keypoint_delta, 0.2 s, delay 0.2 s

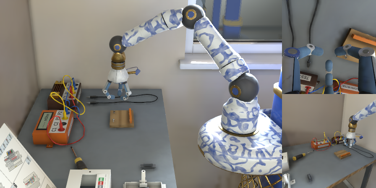R -94 776 1548, -2 100 3, -16 2 -99, 30, tips 0 -23 132, 20 11 133, -20 11 133. Base. Camera 833, 0 44 90, 100 -1 0

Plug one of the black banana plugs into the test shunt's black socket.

R500519503491502492517499492i500500500m500500500 B500500500
